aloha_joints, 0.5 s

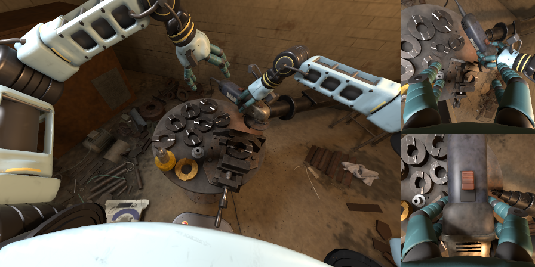R joints 94 38 -92 86 -87 69 -84, 591 -115 953, 26 28 -93, 68 -73 -3, 55, tips 19 -36 130, 19 35 131, -19 41 131, -19 -41 131. L joints 102 38 -76 100 -84 79 -17, 518 44 1105, 32 -40 -86, 7 -89 44, 98, tips 19 59 132, 19 -56 133, -19 -55 133, -19 56 133. Torso joints 647. Base. Head 9 54. Camera 130 10 1337, 58 9 -81, 15 -99 0
[1.786, 0.656, -1.332, 1.739, -1.461, 1.376, -0.294, 0.88, 0.019, 0.059, 0.132, 0.019, -0.056, 0.133, -0.019, -0.055, 0.133, -0.019, 0.056, 0.133, 1.647, 0.662, -1.602, 1.500, -1.523, 1.198, -1.473, 0.49, 0.019, -0.036, 0.130, 0.019, 0.035, 0.131, -0.019, 0.041, 0.131, -0.019, -0.041, 0.131, 0.647, 0.000, 0.000, 0.000, 0.150, 0.941]

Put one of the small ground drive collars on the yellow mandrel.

[1.766, 0.686, -1.399, 1.801, -1.510, 1.372, -0.327, 0.96, 0.019, 0.063, 0.131, 0.019, -0.062, 0.131, -0.019, -0.062, 0.131, -0.019, 0.062, 0.132, 1.576, 0.367, -1.665, 0.965, -1.499, 1.207, -1.573, 0.36, 0.018, -0.009, 0.123, 0.020, -0.006, 0.116, -0.018, -0.003, 0.118, -0.018, 0.002, 0.118, 0.648, 0.000, 0.000, 0.000, 0.150, 0.941]
